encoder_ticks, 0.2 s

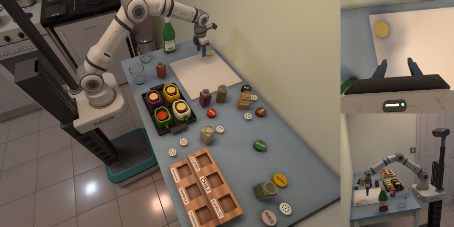R joints -2 45 73 -1 55 5, 742 17 93, 12 -1 -99, -5 -100 0, 58. Torso joints 605. Base. Camera 195 -772 787, 19 53 -83, 90 -43 -7
2029,2565,2876,2039,2674,2103,58,605,0,0,2048

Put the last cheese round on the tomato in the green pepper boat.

2010,2663,2699,2037,2738,2127,58,605,0,0,2048
